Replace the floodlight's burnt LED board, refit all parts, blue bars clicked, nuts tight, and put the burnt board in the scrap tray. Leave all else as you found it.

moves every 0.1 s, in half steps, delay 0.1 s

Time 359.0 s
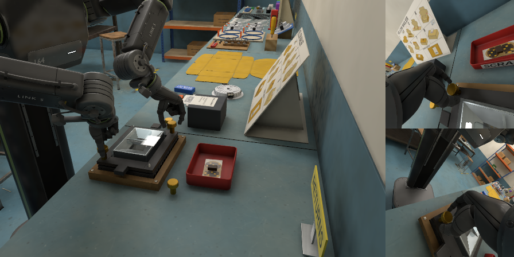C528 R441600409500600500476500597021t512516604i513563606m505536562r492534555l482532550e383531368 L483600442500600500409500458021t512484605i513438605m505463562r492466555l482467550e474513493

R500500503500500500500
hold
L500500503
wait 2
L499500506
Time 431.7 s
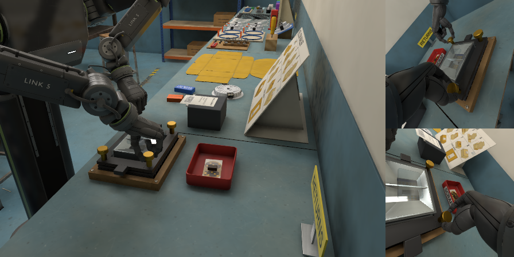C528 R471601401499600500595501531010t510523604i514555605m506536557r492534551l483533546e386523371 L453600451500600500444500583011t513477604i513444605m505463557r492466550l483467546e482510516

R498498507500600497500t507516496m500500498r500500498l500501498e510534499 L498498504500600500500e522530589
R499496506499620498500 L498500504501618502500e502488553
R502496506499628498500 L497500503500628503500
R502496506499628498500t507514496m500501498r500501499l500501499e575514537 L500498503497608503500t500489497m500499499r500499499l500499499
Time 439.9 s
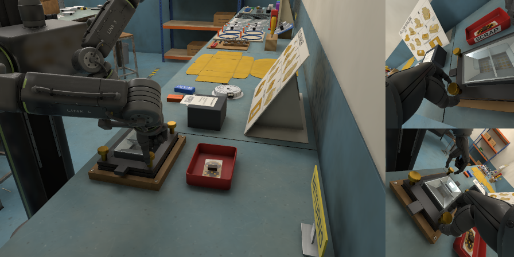C528 R470600401500600500500500600021t513516604i513563605m506536562r492534556l482533550e400548378 L453600451501600500404501472021t512484604i513437605m505463562r492466556l482467550e458511497

R501500502500506500500 L503500500498506501500e496492501
R501500502500506500500t500504500i500495500 L502500499498506501500t501496500i500504500e496492501
R500498503500504500500t500503500i500495500 L500500500500504500500t500497500i500504500e496496501
R498498501500504500500t500503500i500495500 L500500500500504500500t500497500i500504500e493496501
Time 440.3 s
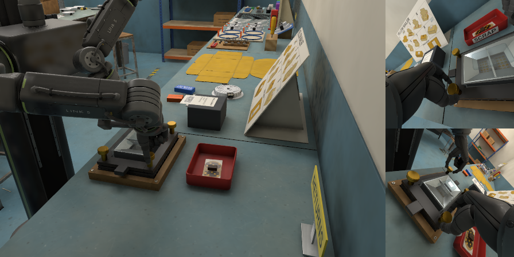C528 R471600401500600500503500600014t513520604i513558605m506536562r492534556l482533550e400547378 L453600451500600500403500475016t513480604i513441605m505463562r492466556l482467550e458510497

R498498501500512500500t500503500i500495500 L501500502500512500500t500501500i500504500e486486502
R498498501500540500500i500497499 L500500503500540500500i500504500e486476517
R498498501500574500500t500508498i501491497m500501499r500500498l500500499 L500498503500574500500i500504500
R498500501500606500500t501513496i502486495m500500497l501500498e424468465 L498500504500608500500i500502500e540496570
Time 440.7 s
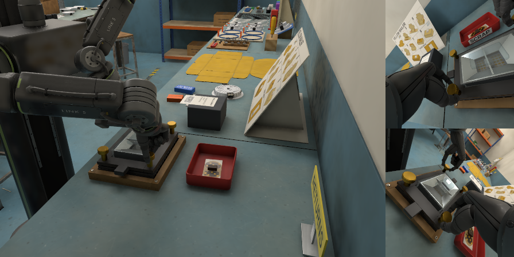C528 R471600401500600500522500598012t512521604i513555605m506536562r492534555l482533550e396546375 L454601451500600500400500494015t513481604i513445605m505463562r492466556l482467550e456506499

R498498501500628500500t502514496r500500497 L500498503500628500500t500494499i500505499r500500499e579526601
R498498501500638500500i502485495m500500497l501500498e427430488 L498500504500636500500t501488498i502510497m500500497r500500498l500500498
R498498504502638499500m500500497r500500498l501500498 L500498503500636500500t501484496i502514495r500500497
R499498506502622496500r500500498 L498498504497622500500
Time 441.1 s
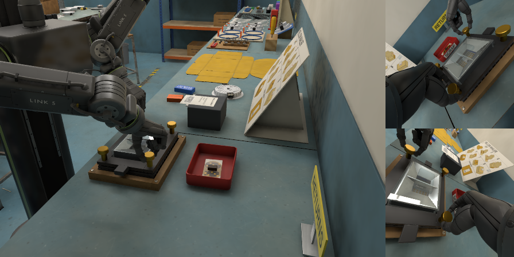C528 R471601401498600499577502564011t512522604i513555605m506536558r492534553l483533547e386539372 L454601451500600501417499556012t514479604i513446605m505463561r492466554l482467549e465509512

R497496505502602496500m500500497r500500498l500500498e516368572 L500498503497604500500i502515495m500500497r500500498l501500498e535522588
R495496504502588499500e526396572 L500498503497590500500r500500498e525522570
R495496504500578500500t504515496i502487496m500500497r500500498l500500498e524436553 L500498503500580500500t499487497m500500497r499500498l500500498e518518553
R497498503500568500500e519476526 L500498503500568500500m500500497r499500498l500500498
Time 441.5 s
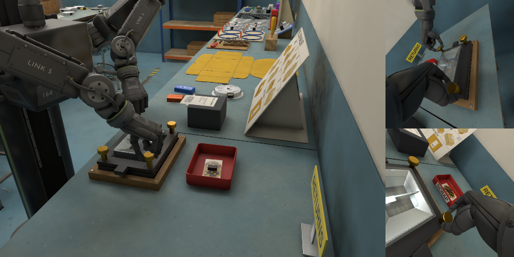C528 R471601401499600500600501509011t511522604i513554605m506537555r492534551l482533545e385520381 L454601451500600501464500593011t514478604i513446605m505463557r492466552l483467547e472513527

R500498503499560498500e515502506 L498498501498558501500
R500498503499556498500i502486496m500501499r500501498l500501499e513516494 L498498501498554501500m500500498r500500498l500500498
R500496503499554498500e515524490 L498500504498552501500e464458478
R500496503499554498500e518528490 L501498502500550500500m500499498r500499498l500499499e485482489
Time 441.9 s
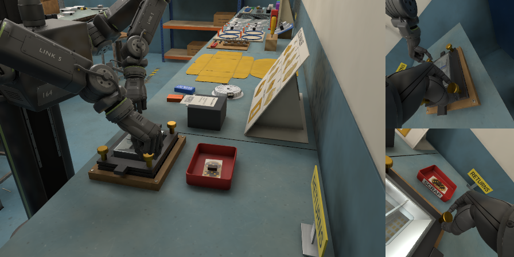C528 R471601401500600501597500474011t511522604i513555605m506537553r492534548l482533544e387517384 L453601451500600501499499600011t513478604i512445605m505463554r492467549l482467545e472513532

R500498503498566501500e529536491 L499498498499562498500
R501498504498584501500e543542498 L500500500500580500500e600664560
R503498503498600501500 L501500504500600503500
R503498503498618501500e579506551 L504498507501618504500t500485496r500499499l500499499
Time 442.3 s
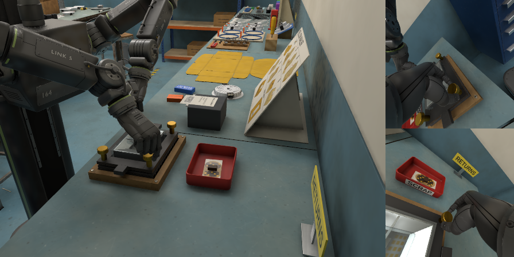C528 R471601401500600500579500439011t511523604i512555605m506537553r492535548l482534543e391523382 L453601450502600501537499593013t513479605i513447605m505462553r492466548l482466544e476519534

R500498503500628500500e591476588 L502498506500630503500
R499498506498624501500e590466605 L501498504500624503500
R499498506498604501500 L500498503499606506500t498489497r500499499
R499498506498568501500e547494557 L500498503501568504500
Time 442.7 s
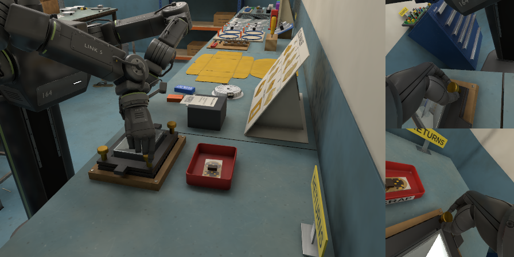C528 R470600401501600500514500401011t511522604i512555605m506537553r492535548l482534543e406520397 L454601451501600500591499541011t514476604i512443606m505462553r492465547l482465543e486545530

Rt505514496r499501499l500501499
hold
hold
R501498504
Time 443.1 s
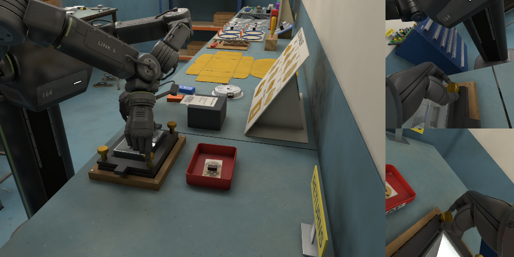C528 R470601401501600500500500400011t512523604i512555605m506537553r491536547l482535543e409520400 L453601451500600500596500527011t513476604i512444606m505462553r492464547l482465543e486547527

R500498503500500500500 L500498503500500500500
hold
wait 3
R501498504501492502500t502507499i501491498 L500498503503492500500t499494499i502510498
R501498504500482503500t500501500i500499500 L500498503503482500500t500499500i500501500
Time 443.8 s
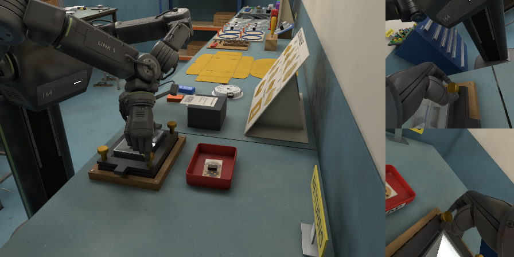C528 R470600401501600500500500400011t513523604i512555605m506537553r491536547l482535543e409519400 L453601451500600499596500527011t513476604i512444606m505462553r492464547l482465543e486547527

R501498504500452503500t500499500i500501500 L500498503502452499500t500501500i500499500
R501498504501422502500t500499500i500501500 L500500503500422500500t500502500i500499500e495470556
R500498503501392502500t500498500i500501500e433512426 L500500503500390500500t500502500i500499500
R498498504502374499500t500497500i500502500e415548391 L498498501500374500500t500503500i500499500
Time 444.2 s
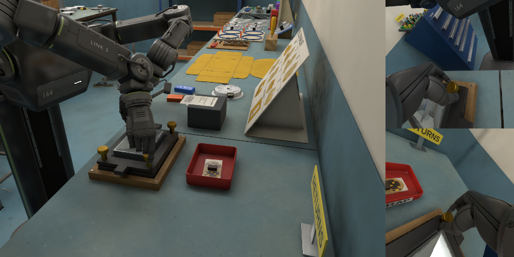C528 R471600401500600500529500404014t512521604i512558606m506537553r491536547l482535543e406519397 L454601451501600500584499554015t513478604i512440606m505462553r492464547l482465543e486545531

R496498501500380497500t500495500i500506499m500499503r500499502l500500501e413566390 L497496500498380501500t500505500i500496499m500501503r500500501l500501502
R496498498500394497500i501506499m500499506r500499505l500498504e422568409 L496496498498394501500t500505500m500501506r500502505l501502503
R497498497499408498500i500503499m500499507r500500504l500499503e432562431 L496496501498408501500m500502506r500501504l500501504e446390480
R499498498499408498500r500500502l501499505 L494498505500408503500i501500500m500500505r500501506e472446485
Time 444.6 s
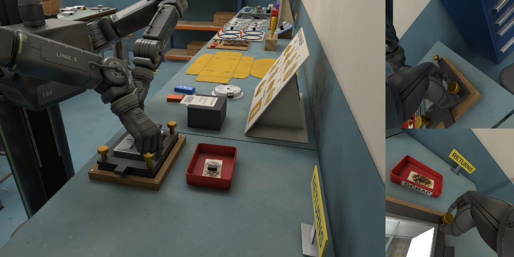C528 R471600401499600500582501443020t512517604i513563605m506536557r491534550l482534545e392526381 L454601451501600501532499595021t513483604i512437605m505463557r492465550l482467545e481527538

R497498500500400500500i500499500m499500504r500500502 L495498504498400501500m500500504l500500501e501500489
R497500500502390499500i500499501l501499503 L500498500497390500500i500501500r500501504l500500501
R500500500502384499500e469556469 L502496496496382498500r500500502l500500501
R502498496500380497500r500500502l500500501e483588467 L501494494496376498500m500500501e494492414
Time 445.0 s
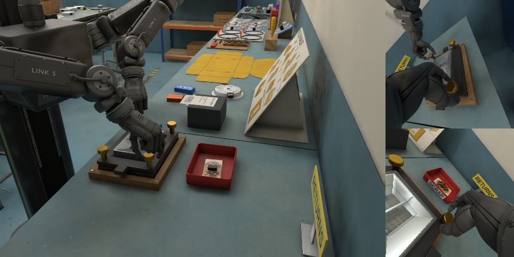C528 R470601402498600499600502506021t512516604i512563606m505536562r491535553l482533549e381535372 L454601452500600502467498595021t513484604i513437605m505464562r492466555l481467548e478523533

R502498496500372497500 L499496496497370500500l501501503e471468387
R499498496502364499500 L499498498499362498500e436436364
R497498500504358499500r500500501 L498498501500358497500e404420356
R498498504504356499500 L498500504503356497500e379420361
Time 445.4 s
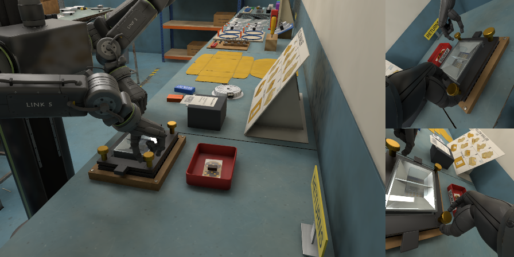C528 R471601401499600498568502573021t512516604i512563606m505536562r491535555l482533550e385550370 L454601451499600500411499545021t513484604i512437605m505464562r492466555l482468550e470514513

R499498506504370499500r500499501e591534541 L500498503502372499500e385438387
R499500508503390497500e587494548 L498498501500392497500
R499498506502420499500e571456548 L498496501499420498500e465502449
R500498503499454498500 L497498503500452500500
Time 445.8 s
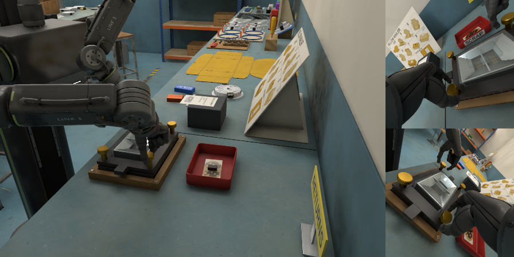C528 R471601401500600501513499599021t512516604i512563606m505536562r491534555l482533550e396553374 L454601451500600500401500486021t513484604i512437605m505464562r492466555l482468550e456507499

R500496500
hold
hold
hold
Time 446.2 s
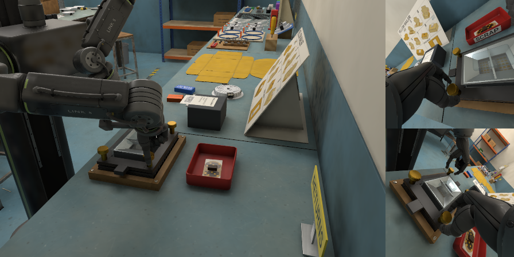C528 R471600401500600501500499600021t512516604i512563606m505536562r491534555l482533550e401548378 L453600451500600500404500472021t513484604i512437605m505464562r492466555l482468550e455508496

R497498503498504501500t500502501i500496500 L500500503500504500500t500498500i500502500
R497498503500506500500t500504501i500493500 L498500504500508500500t500495500i500505500
R496498501500506500500t500505500
R497498503500504500500t500506500i500493500 Lt500496500i500505500
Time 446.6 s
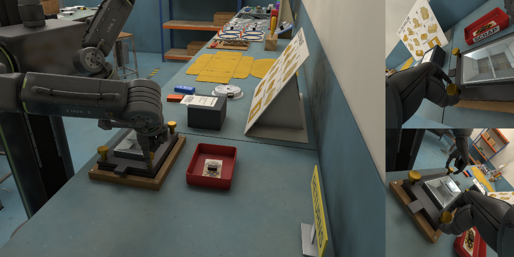C528 R470600401500600500502500600016t512518605i513559606m505536562r491534555l482533550e400548378 L453601451500600500403500474017t513481604i512440605m506464562r492466555l482468550e455508496

R498500501500506500500t500506500i500493500 L500500503500504500500t500496500i500505500
R500500503500512500500t500505500i500498500 L500500503500512500500i500505500
R498500501500540500500t501505499i501492498e472486485 L500500503500540500500t500499500i500502500e497486518
R498500501498574501500t501510497i502487496m500500498r500500498l500500498 L500498503500574500500t500493498i501507498m500500499r500500499l500499499
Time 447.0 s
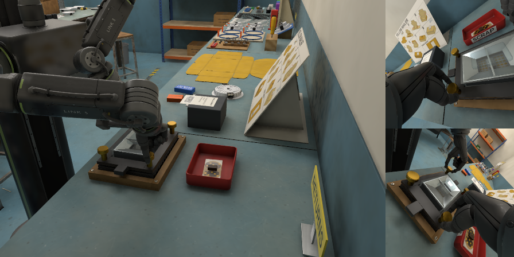C528 R470600401500600500507500600012t512522605i512556606m505536562r491534555l482533550e399547377 L453601451500600500402500479013t513479605i512444606m506464562r492466555l482468550e456508497

R498500501498608501500t502515495i503482494m500500497l501500498 L500498503500608500500t500487496i502512496m500500497r500500497l500500498e539494569
R498498501500628500500r500500497 L498498501500628500500t500485496i502514496l501500498e579524598
R498498501500634497500m500500497l501501498e425444482 L498498501499634498500t500484496i502514496m500500497l501500498
R500498503500634497500r500500498e449426504 L500498503497634500500m500500497r500500498l501500498
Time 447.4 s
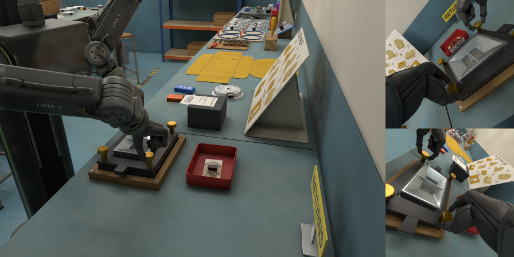C528 R470601401499600499562501579010t512523604i513555606m505536559r491534553l482533548e389541373 L453601451499600501407499538011t513478604i512445605m506464560r492466553l483467548e461507506

R498498504500622497500m500500497r500500498l500500498 L498498504497622500500r500500498l500500498
R498498504503608497500 L500498503497608500500m500500497r500500498l500500498
R495498504502596499500m500500497r500500498l500500498e528384578 L500498503499598498500e528526578
R495498504502586499500e527424561 L500498503500588500500t500486496i503515495m500500497r500500498l500500498e525530565
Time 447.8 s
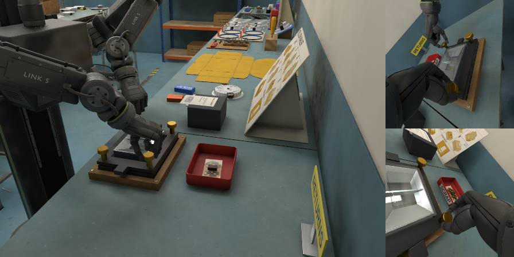C528 R471601401499600500598501521011t511522604i513554606m505536556r492533551l482533546e383526376 L453601451500600501453499588011t513477604i512444605m506463556r492466551l483467546e471512524

R497498503500580500500t504515496i502484495m500500498r500501498l500501498e522472529 L500498503500582500500e518522547
R497498503499576498500e517508502 L500500503500576503500
R498498501499574498500m500501499r500501498e521528491 L498498501498572501500t500487496m500499499r500499498l500499499e498494510
R497498503499578498500e528538490 L500498500497574500500e526542522
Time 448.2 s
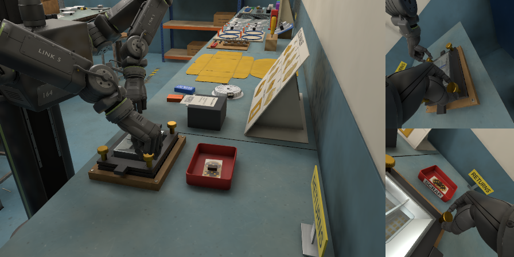C528 R470601401500600500597501475010t511523604i513555606m505536554r492534549l482534544e386518383 L453601451500600501499499600010t513476604i513443605m506463554r492466549l482467544e473515533

R498498501500582500500e538544492 L499498498497580500500e565612540
R500498503498588501500e547538503 L500498500498586501500
R500498503498598501500e563518528 L500498503500598503500
R498498504498616501500e582494561 L500498503500616500500r499499499l500499499
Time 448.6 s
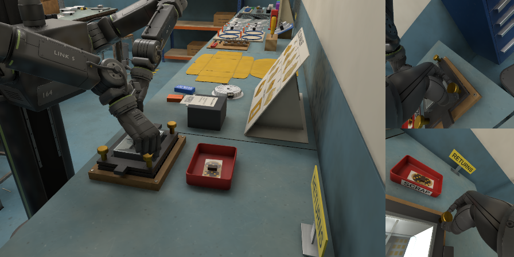C528 R470601401500600500570500428011t512523604i513555606m505537553r492535548l482534543e394524383 L453601451501600501549499587011t513477604i514444605m506463553r492465548l482466544e482532538

R498500504498624501500e589468595 L498498504498624501500
R498498504498618501500e585468601 L498498504498620501500
R498498504498592501500 L500498503500594503500
R498498504498556501500 L498498501500558503500
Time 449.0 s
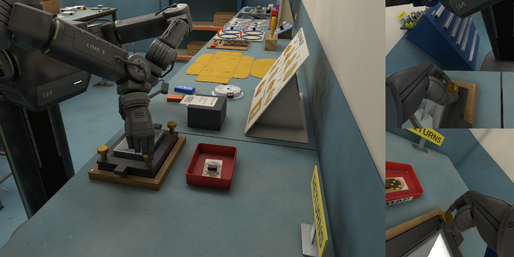C528 R470601401500600500517500401011t512523604i513555606m505537553r492535548l482534543e404520394 L453601451501600500590499544011t512476604i513444605m506463553r491464547l482465543e486544532

R498498504t505515496m500501499r500501499l500501499
hold
hold
hold
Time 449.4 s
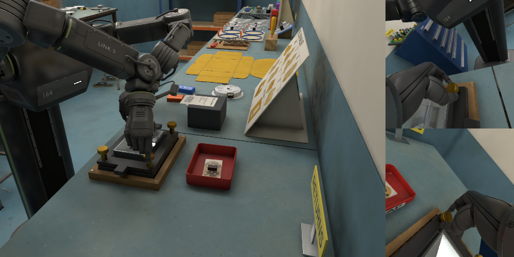C528 R470601401500600499500499400011t513523604i513555606m505538552r492535547l482535542e409520399 L453601451499600500596501527011t512477604i513444605m506463553r491464547l482465543e486547527

R498498504501494502500t502508498i501491497 L500498503499494498500t501492498i500509498
R498498504501482502500t500501500i500499500 L500498503499482498500t500499500i500501500
R500498503500454500500t500499500i500501500e477490482 L500498503502452499500t500501500i500499500
R500498503500422500500t499498500i500501500 L498498501502422499500t501502500i501499500
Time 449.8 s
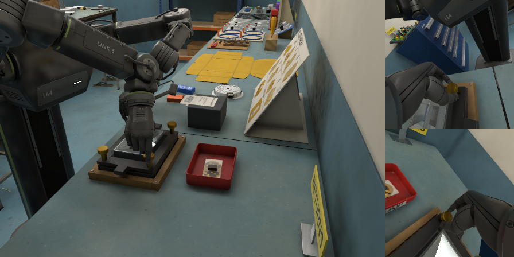C528 R470601401500600500506500400013t513522605i513557606m505538552r492535547l482535542e408520399 L453601451500600500595500533012t512477604i513442606m506463553r491464547l482465543e486547528

R498500501502392499500t500497500i501501500e433500436 L498498501500392500500t500502500i500499500
R497500503503374500500t500497500i501502500e414540397 L498498501499374498500t500503500i500498500e474416556
R497498503502378499500t500494500i500506499m500499503r500499502l500498502e409568388 L497498500497378500500t500505500i500496499m500501503r500501502l500501502
R496496498499392498500t499496500m500498506r500499505l501498503 L496496498498392501500i500496499m500501506r500501505l500502505
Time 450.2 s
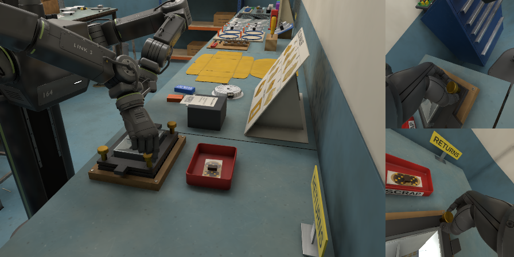C528 R471601402499600501568501427018t513518605i514560606m505538553r492535547l481535543e395523385 L454601451501600501551498586018t512480604i513439605m506463554r491465547l482465543e483534538

R497496497500402497500t500498500i499503499m500498506r500499504l500499503e430560428 L496498501498404501500m500501506r500500504l500501503e457402486
R497498500500400497500m500500506l500500502e436556442 L495498504500402503500t500502500i499500500m500500505r500500502e483462488
R497500500502392499500i500499500r500500502l500499504 L495498504498394501500m500500504r500500502l501500501
R499500498500384500500m500501503 L499496498497384500500
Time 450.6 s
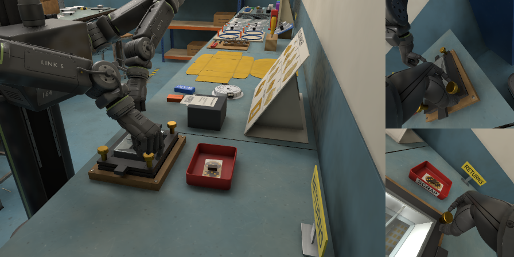C528 R470600401499600500595501469021t513516605i513563605m505536560r492534551l482534546e386530376 L453601452500600502505498600021t512483604i513436605m506464560r491465551l481467546e478523537

R500498497500380497500m500500502r500500502l501500503e472562469 L502496496496376498500
R502498499500376497500r500500502e490586472 L502496496496372498500r500500502l500500501e486482402
R500498497503370497500 L497496497497366497500l500500501e457450374
R499498498503362497500r500500502l500500501 L499498498499362498500r500500502l500500501e414414356
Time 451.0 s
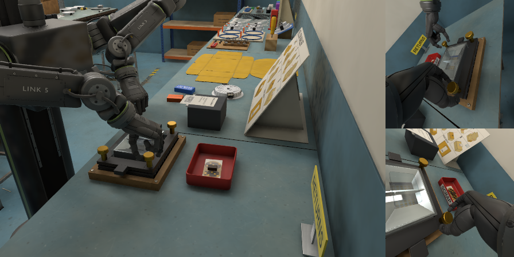C528 R470601401498600498589502546021t513516605i513563605m505536562r492534554l482533549e381544369 L453601451499600500431499573021t512484604i512437605m506464562r491466554l482467548e477522523

R497498500504356499500 L498498501500358497500l500500501e386406353
R498498504503358497500e591544534 L500498503500360497500l500500501e374418368
R499498506503376497500e593518542 L500496503500376497500r500501501e394448395
R501498507502398499500e583478550 L500498503502396499500l501500501
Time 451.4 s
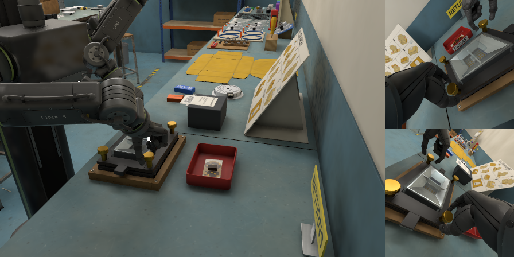C528 R470601401499600500537501593021t513516605i513563605m505536562r492534555l482533550e389552371 L453601451500600500401500511021t512484604i512437605m506464562r491466555l482467549e463510506

R501498504500432500500e563462544 L498498501500430500500e478508455
hold
L497498503500486500500
hold
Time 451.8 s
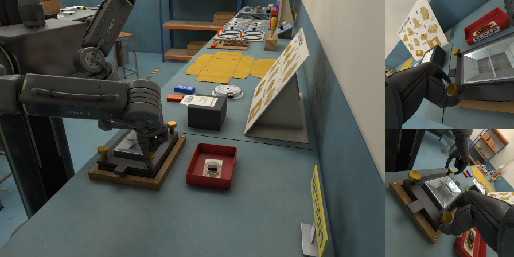C528 R470601401500600501500499600021t513516605i513563605m505536562r492534555l482533550e400548378 L454601451500600500404500472021t512484604i512437605m506464562r492466556l482467550e456508496

hold
hold
R500498503500504500500t500505500i500496500 L500500503500504500500t500496500i500504500
R500498503500506500500 L500500503500508500500
Rt500505500i500496500 L500500503t500496500i500504500
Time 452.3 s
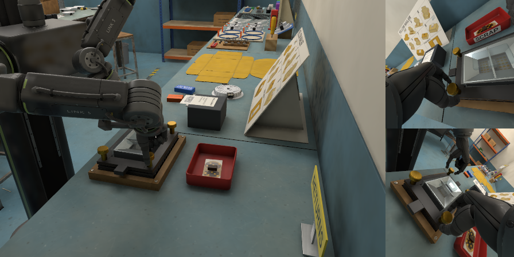C528 R470601401500600500500500600019t513517605i513562605m505536562r492534555l482533550e400548378 L453601451500600500404500472020t512483604i512438605m506464562r492466556l482467550e456508496

R497498503499504498500t500504500i500496500 Lt500496500i500504500
R497500503499504498500t500504500i500496500 L500500503500504500500i500504500
R500500503500512500500t500499500i500496500 L500500503500512500500t500497500i500504500e493492504
R500500503500540500500t500502500i500499500 L500498503500540500500t500501500i501500500
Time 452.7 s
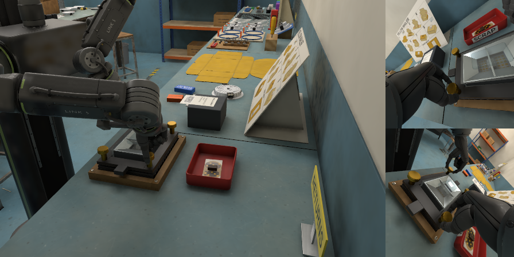C528 R470601401500600500503500600013t513522605i513557605m505536562r492534555l482533550e399547377 L453601451500600500403500475014t512479604i512443605m506464562r492466556l482467550e456508497

R500498503500574500500t500508498i500494498m500500499r500500499l500500499e447476474 L500498503500574500500t501495499i501505499r500500499
R498498501500606500500t501514496i501489496m500500497r500500497l500500498 L500498503500606500500t501489497i502510497m500500498r500500497l500500498
R497498503500628500500t503516495i502486495l501500498 L500500503500628500500t501484496i502514496m500500497e575522599
R498496504500638500500m500500497l501500498e426434486 L498498504500636500500
